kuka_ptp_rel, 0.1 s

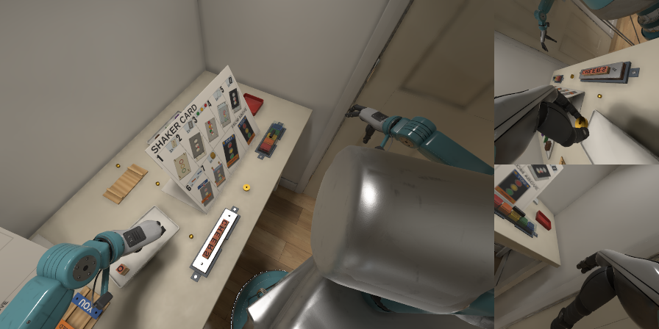R joints -48 56 56 130 41 -47 23, 398 -522 931, 29 -25 -92, 95 -7 32, 96, tips 15 -12 123, 21 106 124, 4 106 125. L joints 100 79 -102 125 99 -42 -55, 432 250 909, 33 2 -94, -5 100 1, 9, tips 15 -30 124, 16 -63 125, 6 -44 63. Torso joints 255. Base. Camera 167 146 1528, 43 -33 -84, -55 -83 4

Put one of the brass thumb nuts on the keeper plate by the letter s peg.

R: PTP_REL {A1 0.02, A2 0.06, A3 -0.07, A4 -0.08, A5 -0.01, A6 0.04, A7 0.02}
L: PTP_REL {A1 -0.33, A2 -2.97, A3 0.43, A4 0.37, A5 2.51, A6 -4.16, A7 -3.28}
L: GRIP(0.0)
